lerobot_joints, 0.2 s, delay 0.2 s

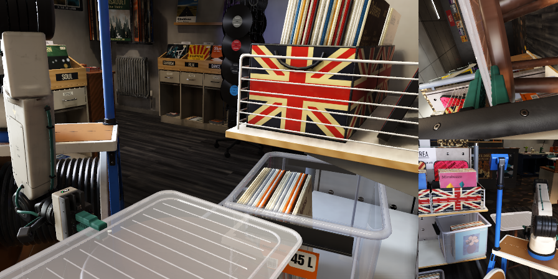R joints -21 65 134 -23 -107 83, 686 233 350, 73 68 0, 0 0 -100, 10. Camera 1333 303 726, -93 22 -28, 22 97 2
{"j1.pos": -21.0, "j2.pos": 64.7, "j3.pos": 133.9, "j4.pos": -23.3, "j5.pos": -107.2, "j6.pos": 82.7, "grip.pos": 9}

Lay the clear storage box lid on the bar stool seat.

{"j1.pos": -21.0, "j2.pos": 64.6, "j3.pos": 134.0, "j4.pos": -23.3, "j5.pos": -107.0, "j6.pos": 82.8, "grip.pos": 45}
